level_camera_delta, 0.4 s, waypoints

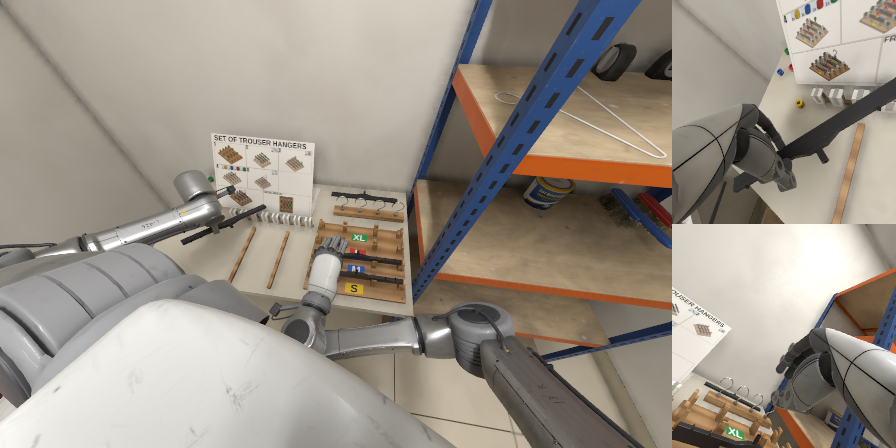R -7 525 331, 25 58 77, 19 -81 55, 27, tips 15 29 134, 25 72 135, 7 72 135, -11 73 132. L -417 622 477, 5 97 -23, 72 -19 -67, 6, tips 17 -36 122, 18 -68 122, 7 -48 68, -11 -47 60. Base. Head 33 51. Camera 1594, 0 78 63, 100 0 0

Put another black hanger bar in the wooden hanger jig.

R500500500t500500500 L644476468483546489494t503475488i505523488m500500500r500500500 B500500500
